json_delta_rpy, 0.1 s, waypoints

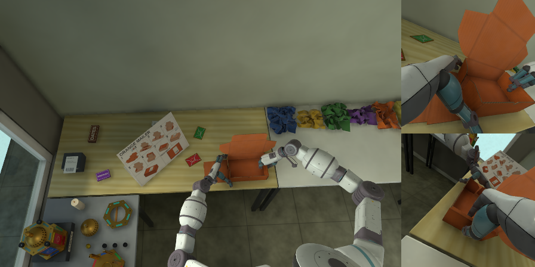R 721 -117 853, 0 6 -100, 13 99 6, 11, tips 21 35 153, 23 80 155, 9 53 87. L 751 99 824, -8 -86 -51, -100 10 -1, 119, tips 22 42 132, 30 -158 132, 6 -158 134. Base. Camera 130 401 2578, 47 -8 -88, -20 -98 -1

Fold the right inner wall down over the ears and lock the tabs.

{"right": {"position": {"x": -0.6, "y": 0.6, "z": -6.9}, "rotation": {"roll": -0.2, "pitch": 0.5, "yaw": 0.1}, "thumb": {"thumb_x": -0.1, "thumb_y": -0.3, "thumb_z": -0.2}, "index": {"index_x": -0.8, "index_y": 0.3, "index_z": 0.2}, "middle": {"middle_x": 0.0, "middle_y": 3.0, "middle_z": 13.3}}, "left": {"position": {"x": 0.5, "y": 0.2, "z": -1.7}, "rotation": {"roll": 0.1, "pitch": 0.2, "yaw": 0.0}, "thumb": {"thumb_x": 0.6, "thumb_y": -0.3, "thumb_z": -1.1}, "index": {"index_x": -0.6, "index_y": 0.6, "index_z": 0.4}, "middle": {"middle_x": -0.1, "middle_y": 0.0, "middle_z": -0.1}}, "base": {"forward": 0.0, "left": 0.2, "turn_left": 0.1}}
